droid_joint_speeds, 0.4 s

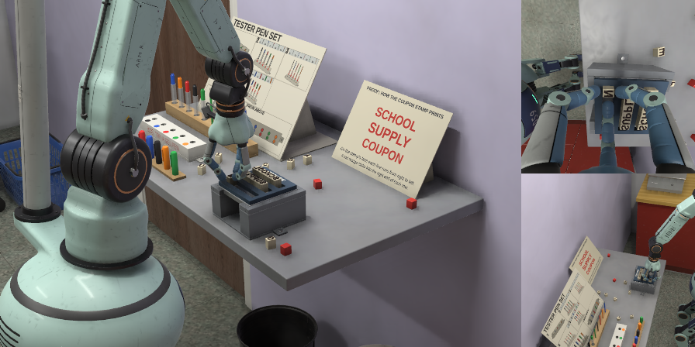R joints -19 9 133 4 28 43, 318 134 104, 3 9 -100, 89 -46 -1, 20, tips 0 -22 147, 17 11 146, -10 6 142. Torso joints 290. Base. Camera -531 -1244 868, 50 75 -43, 82 -57 -4

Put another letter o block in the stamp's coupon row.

[-0.04, 0.18, -0.59, -0.02, 0.45, -0.16, 0.82, 0.000, 0.000, 0.000, -0.002, -0.001, 0.000, -0.017, 0.009, 0.009, 0.000, 0.000, 0.000, 0.000]
